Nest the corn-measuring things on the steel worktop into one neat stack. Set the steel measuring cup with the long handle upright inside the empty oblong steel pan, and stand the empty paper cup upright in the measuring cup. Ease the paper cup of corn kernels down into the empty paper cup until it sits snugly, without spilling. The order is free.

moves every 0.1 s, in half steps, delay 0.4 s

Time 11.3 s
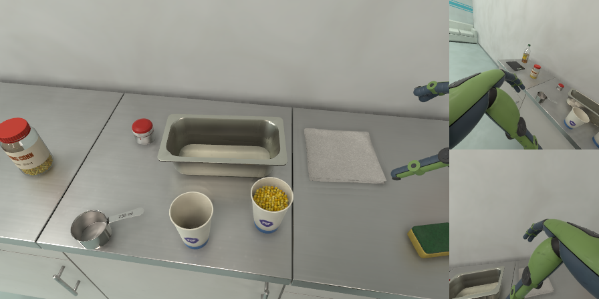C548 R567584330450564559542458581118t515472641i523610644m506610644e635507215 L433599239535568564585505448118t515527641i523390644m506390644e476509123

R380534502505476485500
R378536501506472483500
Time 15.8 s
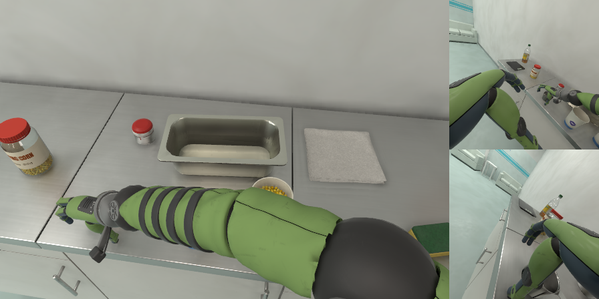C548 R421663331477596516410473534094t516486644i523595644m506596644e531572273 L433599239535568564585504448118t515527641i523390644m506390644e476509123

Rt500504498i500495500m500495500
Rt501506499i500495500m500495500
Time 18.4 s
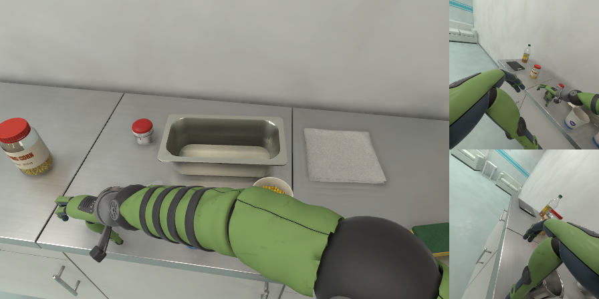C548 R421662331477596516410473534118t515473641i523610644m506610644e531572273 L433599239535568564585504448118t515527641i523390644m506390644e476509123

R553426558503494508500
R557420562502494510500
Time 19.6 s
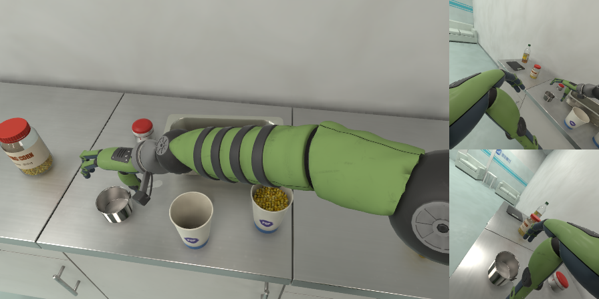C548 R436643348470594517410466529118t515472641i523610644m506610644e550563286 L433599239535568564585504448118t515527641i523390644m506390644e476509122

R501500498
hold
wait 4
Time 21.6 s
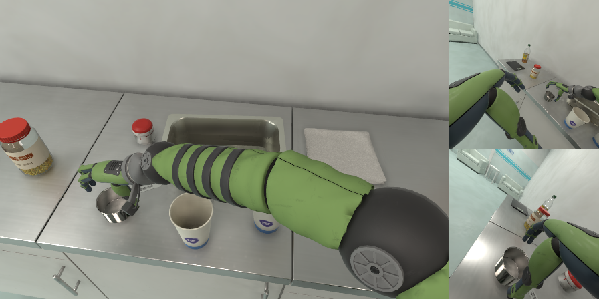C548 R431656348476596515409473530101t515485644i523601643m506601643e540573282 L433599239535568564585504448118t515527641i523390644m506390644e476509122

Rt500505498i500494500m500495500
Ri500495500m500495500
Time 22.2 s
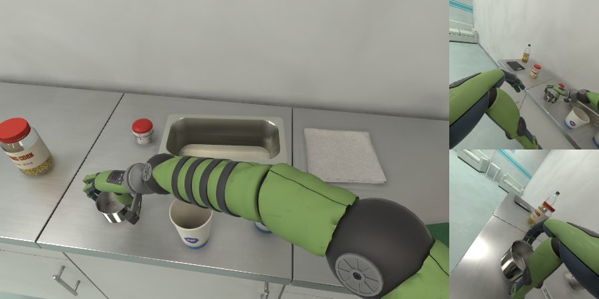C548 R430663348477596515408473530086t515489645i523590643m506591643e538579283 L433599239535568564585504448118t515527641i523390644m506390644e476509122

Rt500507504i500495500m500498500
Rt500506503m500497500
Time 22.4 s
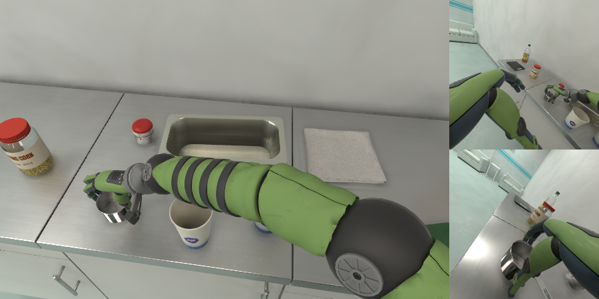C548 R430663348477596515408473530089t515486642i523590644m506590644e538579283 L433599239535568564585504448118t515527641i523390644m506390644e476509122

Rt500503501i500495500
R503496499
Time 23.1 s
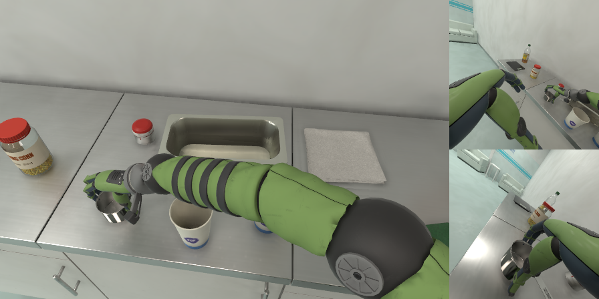C548 R430663348477596515408473530085t515488645i524589644m506590644e538579283 L433599239535568564585504448118t515527641i523390644m506390644e476509122

R513414506500504500500
R523396513500506500500
R543386526500510500500
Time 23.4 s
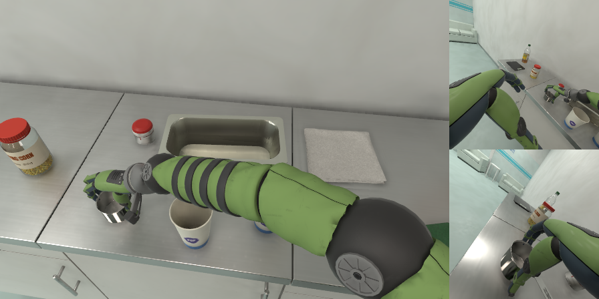C548 R430663348477596515408473530085t515488645i524589644m506590644e538579283 L433599239535568564585504448118t515527641i523390644m506390644e476509122

R561390539500512500500
R583408554500516500500
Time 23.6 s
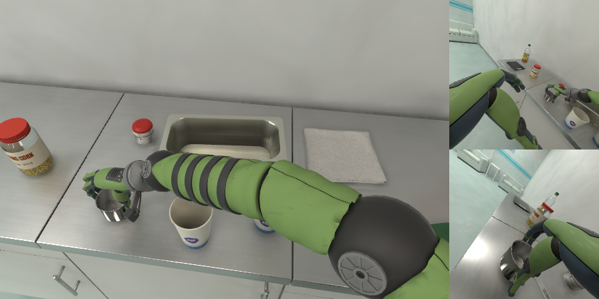C548 R430658349477596515408473530085t515488645i524589644m506589644e539574282 L433599239535568564585504448118t515527641i523390644m506390644e476509122

R597428562502516501500
R609452570502518501500
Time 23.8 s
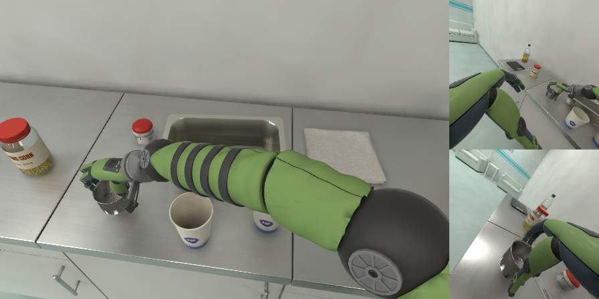C548 R432649350477596516409473532085t515488645i524589644m506589644e541567280 L433599239535568564585504448118t515527641i523390644m506390644e476509122

R613470575502518501500
R615482575500518500500
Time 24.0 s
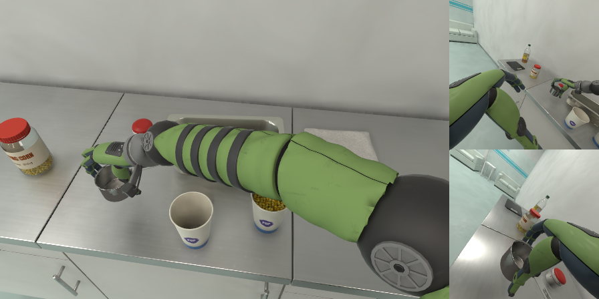C548 R436641353477596517410473534085t515488645i524589644m506589644e543564280 L433599239535568564585504448118t515527641i523390644m506390644e476509122

R615488575500518500500
R617490576500518500500
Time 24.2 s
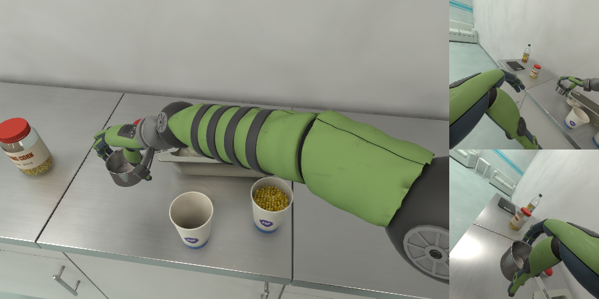C548 R444635358478596518412473539085t515488645i524589644m506589644e548558281 L433599239535568564585504448118t515527641i523390644m506390644e476509122

R615490575500516500500e555490523
R612494572500514500500e553496524
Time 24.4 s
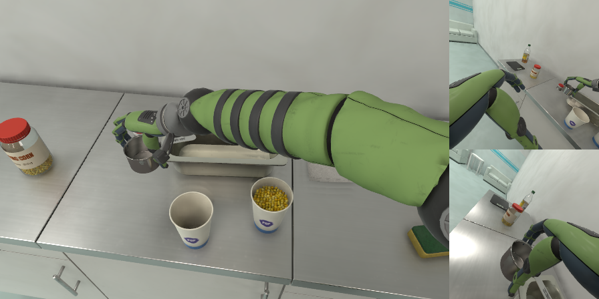C548 R454632365479596520414472543085t515488645i524589644m506589644e554554282 L433599239535568564585504448118t515527641i523390644m506390644e476509122

R603498568502512501500e548502525
R578518550502510501500
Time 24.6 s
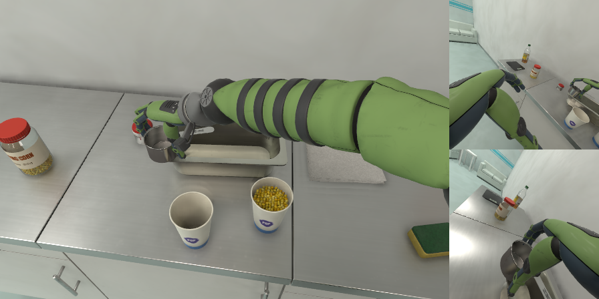C548 R466631373480596521418472549085t515488645i524589644m506589644e562551286 L433599239535568564585504448118t515527641i523390644m506390644e476509122

R550532530500508500500
R525530514
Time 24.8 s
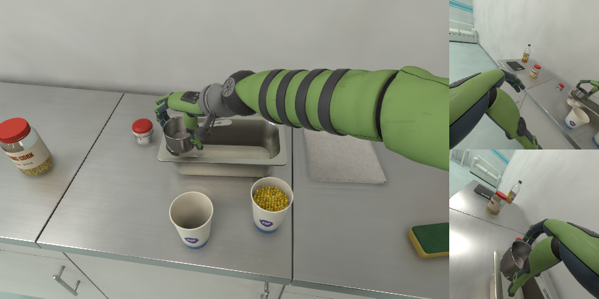C548 R476630380481596522420472553085t515488645i524589644m506589644e567551288 L433599239535568564585505448118t515527641i523390644m506390644e476509123

Rt501503501i499496500
R503502499
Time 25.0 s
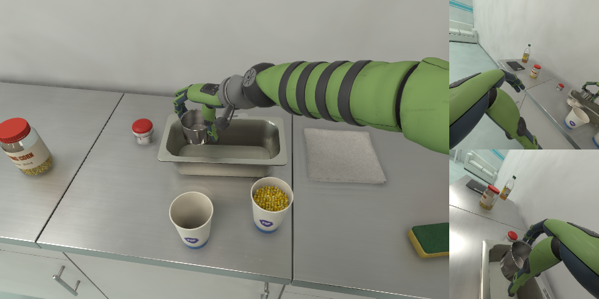C548 R485630386482595523422471556085t515488645i524589644m506589644e571551290 L433599239535568564585504448118t515527641i523390644m506390644e476509123

R502498496502500501500
hold
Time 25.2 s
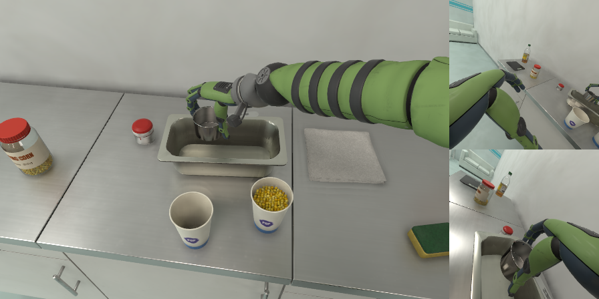C548 R489633389482596523423471558085t515488645i524589644m506589644e572553291 L433599239535568564585504448118t515527641i523390644m506390644e476509123

R501498498
R501500498
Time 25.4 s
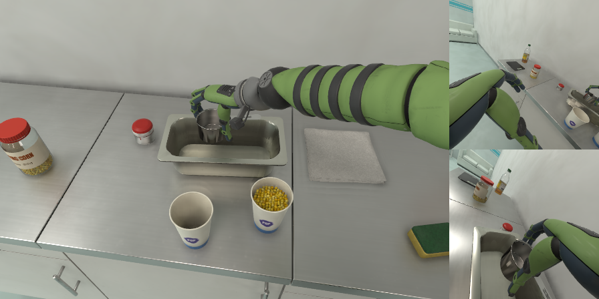C548 R490635389482596523424472558085t515488645i523589644m506589644e572553292 L433599239535568564585504448118t515527641i523390644m506390644e476509123

R501512498
R500530496503500499500
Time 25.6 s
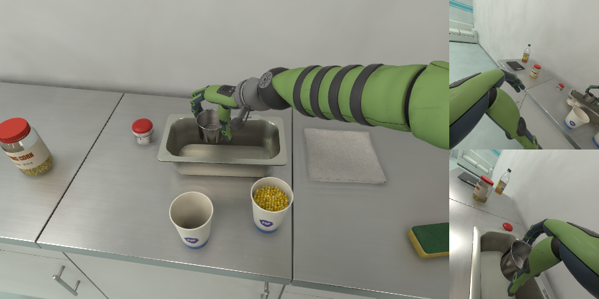C548 R490635389482595524424471558085t516489645i523589644m506589644e573553292 L433599239535568564585504448118t515527641i523390644m506390644e476509123

R502560496
R499582497
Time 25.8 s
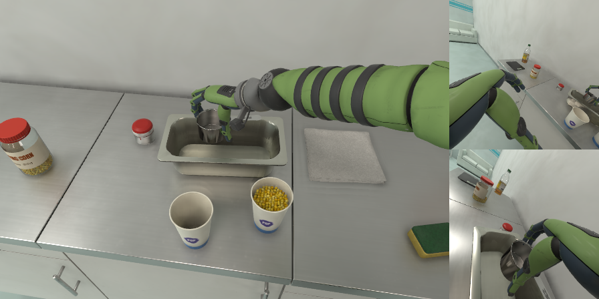C548 R490635389482595524424471558085t516489645i523589644m506589644e573553292 L433599239535568564585504448118t515527641i523390644m506390644e476509123

R501594498
R501594498
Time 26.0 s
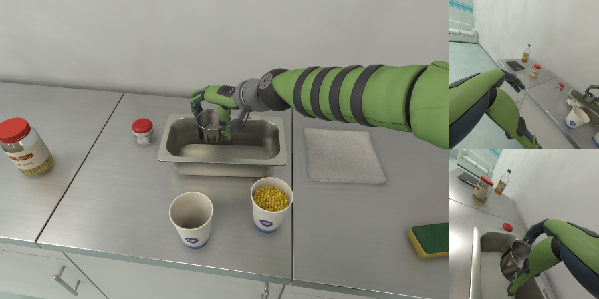C548 R489636389482595524424471558085t516489645i523589644m506589644e573554293 L433599239535568564585504448118t515527641i523390644m506390644e476509123

R503578499
R503558499
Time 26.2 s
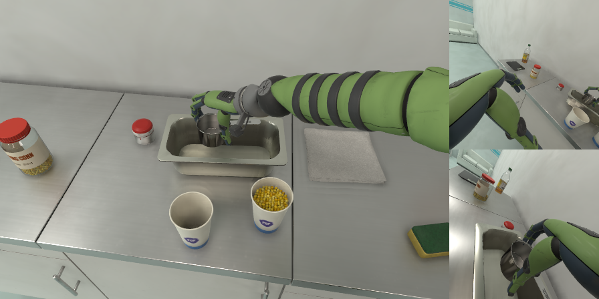C548 R489642389483595525424471558085t516489645i523589644m506589644e574558295 L433599239535568564585504448118t515527641i523390644m506390644e476509123

R501538498
R502524496
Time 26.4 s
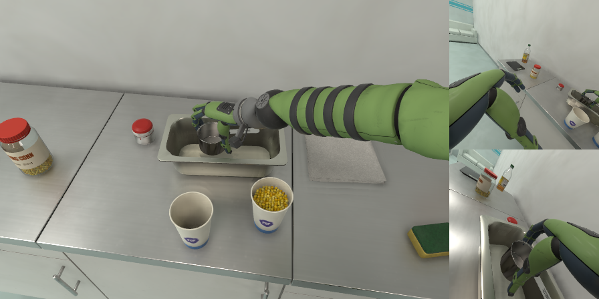C548 R489651389483595525424471558085t516489645i523589644m506589644e575563298 L433599239535568564585504448118t515527641i523390644m506390644e476509123

hold
R503502499
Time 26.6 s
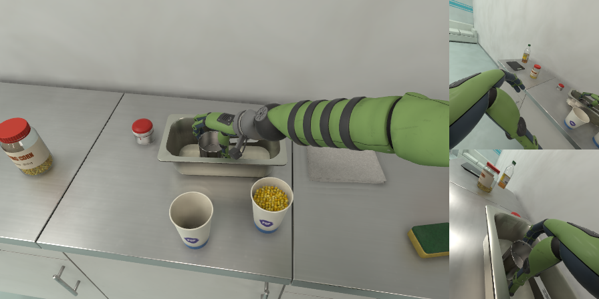C548 R489658389483595525424471558085t516489645i523589644m506589644e576567300 L433599239535568564585504448118t515527641i523390644m506390644e476509123

hold
Rt499503501
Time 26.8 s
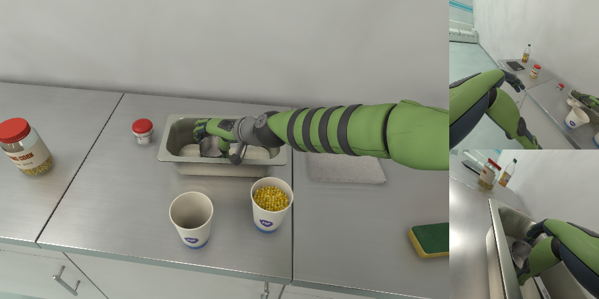C548 R489660389483595525424471558085t516489645i523589644m506589644e576569300 L433599239535568564585504448118t515527641i523390644m506390644e476509123

hold
hold
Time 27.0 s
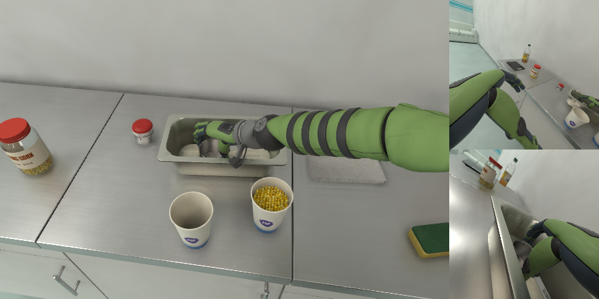C548 R489662389482595525424471558085t516489645i523589644m506589644e577570301 L433599239535568564585504448118t515527641i523390644m506390644e476509123

hold
R501498498
R499498497
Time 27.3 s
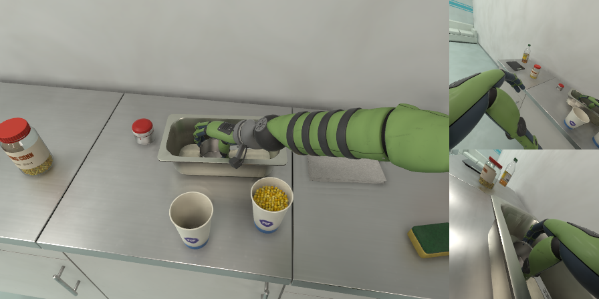C548 R489662389482595525424471558085t515489645i523588644m506589644e576570301 L433599239535568564585504448118t515527641i523390644m506390644e476509123

hold
hold
hold
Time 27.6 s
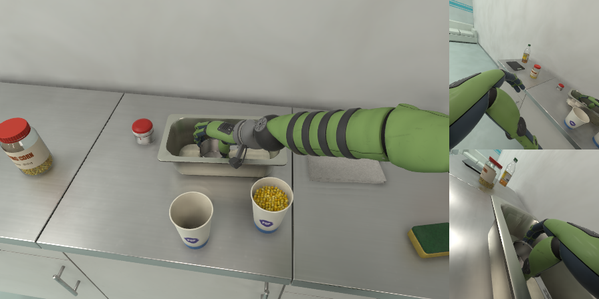C548 R489662389482595525424471558085t515489645i523588644m506589644e576570301 L433599239535568564585504448118t515527641i523390644m506390644e476509123

Ri500497500
Rt500501500i500499500m500499500
R501498498500502500500t500499501i500501500m500501500
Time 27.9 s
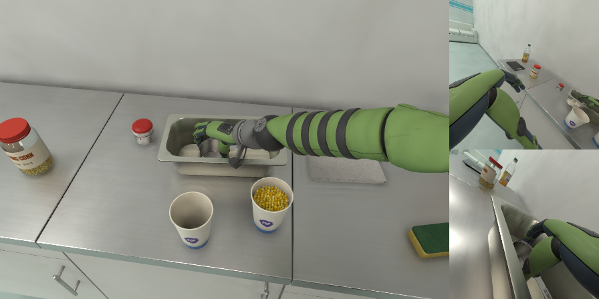C548 R489662389482595525424471558085t515489645i523588644m506589644e576570301 L433599239535568564585504448118t515527641i523390644m506390644e476509123

R501496498500504500500t500500499i500501500m500502500
R501480498t500498498i500502500m500503500
R503460499t500496497i500505500m500505500
R501426498t500489498i500513500m500511500
R502402496t501484496i500519499m500515500
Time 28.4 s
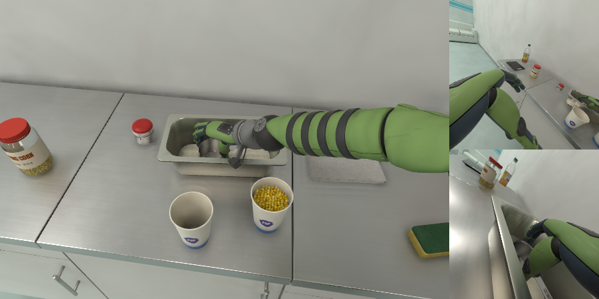C548 R489662389483595525424471558085t515489646i523589644m506590644e576570300 L433599239535568564585504448118t515527641i523390644m506390644e476509123

R501382487501500503500t501487497i500516500m500515500
R500376471t500494498
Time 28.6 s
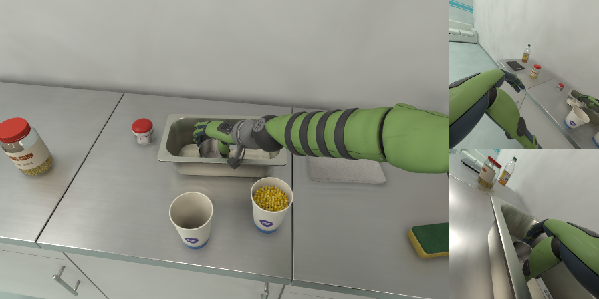C548 R489661389483595525425471559089t515487644i523591644m506592644e575567300 L433599239535568564585504448118t515527641i523390644m506390644e476509123

R499386445500500504500t500499500i500502500
R497402417498502504500
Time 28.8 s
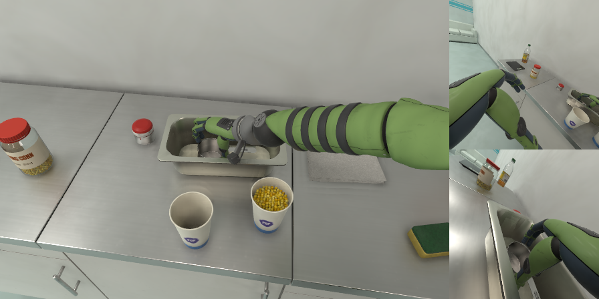C548 R489654389483595525425471559101t515482644i523598644m506598644e574562297 L433599239535568564585504448118t515527641i523390644m506390644e476509123

R497432393497502505500
R495456377498502508500
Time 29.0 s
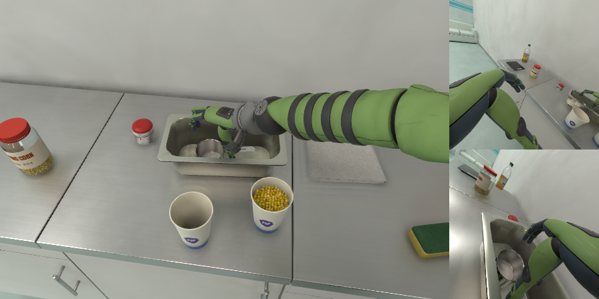C548 R489647388482595526425470559118t515473641i523608644m506606644e574559295 L433599239535568564585504448118t515527641i523390644m506390644e476509123

R495476368498502508500
R496484366498502508500
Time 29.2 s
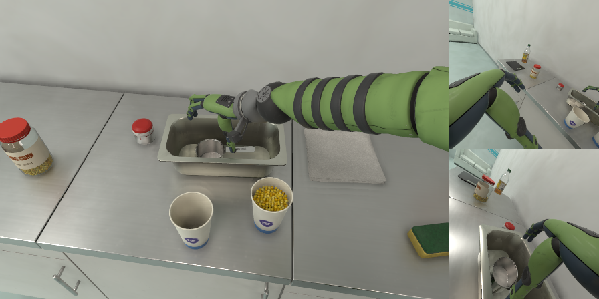C548 R489634383481595526425469559118t515473641i523611644m506610644e577546289 L433599239535568564585504448118t515527641i523390644m506390644e476509123

R494486365497502505500e541454464
R494488365497502505500e537460467
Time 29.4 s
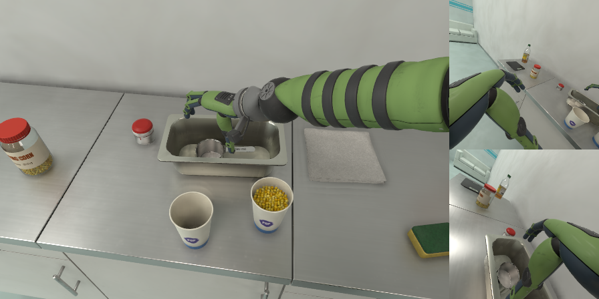C548 R488628373479594526426468559118t515474641i523610644m506610644e580539284 L433599239535568564585504448118t515527641i523390644m506390644e476509123

R495490368497500505500e529464467
R495492377499500506500
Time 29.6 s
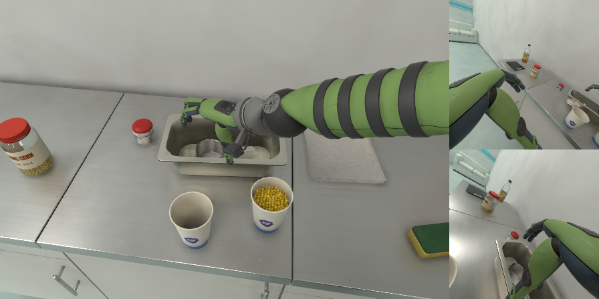C548 R487626362477594526428466560118t515474641i523610644m506610644e585534281 L433599239535568564585504448118t515527641i523390644m506390644e476509123

R495502405
R497514435
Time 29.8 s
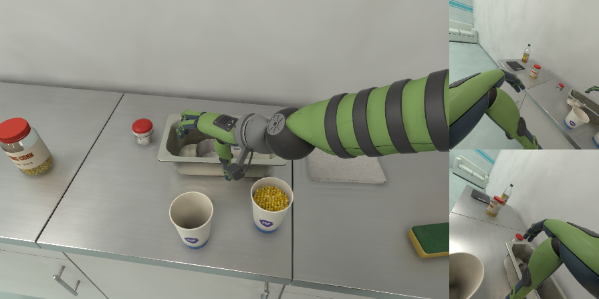C548 R487625350475593526429464561118t515474641i523610644m506610644e589530278 L433599239535568564585504448118t515527641i523390644m506390644e476509123

R500516467
hold
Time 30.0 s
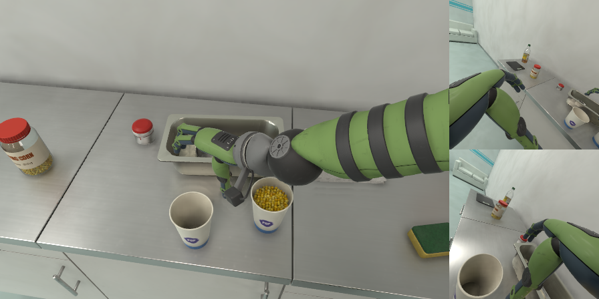C548 R486625341474593525430464561118t515474641i523610644m506610644e590528276 L433599239535568564585504448118t515527641i523390644m506390644e476509123

hold
hold
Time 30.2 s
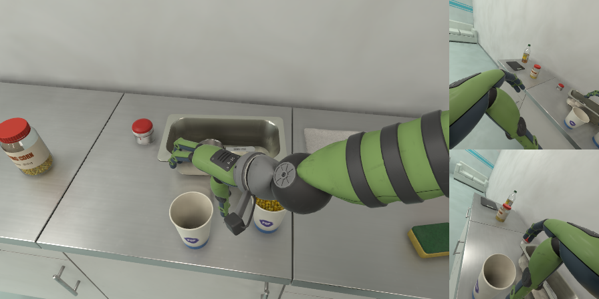C548 R485625330472593526430462561118t515474641i523610644m506610644e591526274 L433599239535568564585504448118t515527641i523390644m506390644e476509123

R492514503498500499500t500506502i500497500m500497500
R483530508496500498500t500508502i500495500m500495500
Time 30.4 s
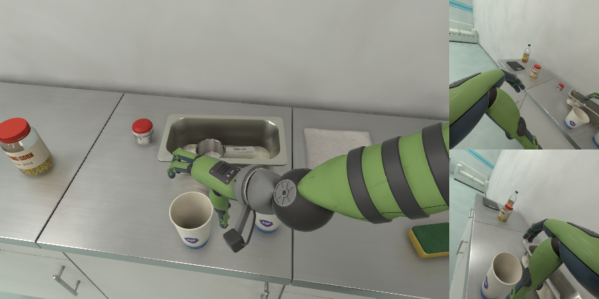C548 R485626328472593525430462561118t515474641i523610644m506610644e591526274 L433599239535568564585504448118t515527641i523390644m506390644e476509123

R478552510495500497500t500508501i500495500
R480566510t500505500i500495500m500496500
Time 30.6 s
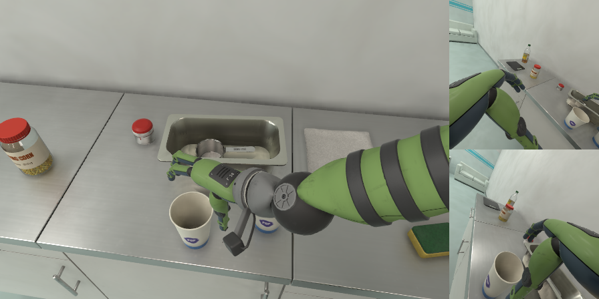C548 R485627328472593525430463561118t515474641i523610644m506610644e591526274 L433599239535568564585504448118t515527641i523390644m506390644e476509123

R485572508496500498500t500503500i500495500m500496500
R489570506t499503502i500495500m500496499
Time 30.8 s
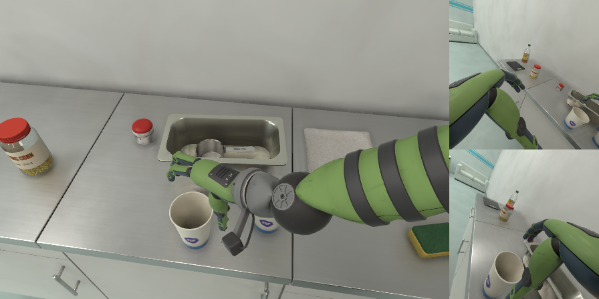C548 R485628328472593525430463561117t515476642i523609644m506609644e591526274 L433599239535568564585505448118t515527641i523390644m506390644e476509123

R495554502t499504500i500495500m500495500
R500538500t500502501i500495500m500495500
